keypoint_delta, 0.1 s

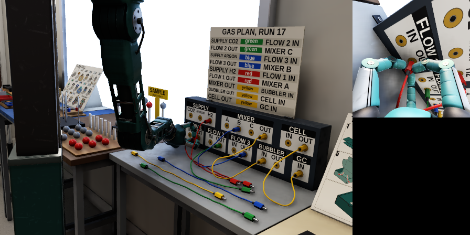R 98 410 1412, 77 24 59, 60 -57 -56, 19, tips 0 -21 136, 10 6 132, -18 11 137. Base. Camera 456, 1 22 98, 100 -3 0

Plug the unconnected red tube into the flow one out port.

R500515494502473507493474514t500507500i500500504m505497500
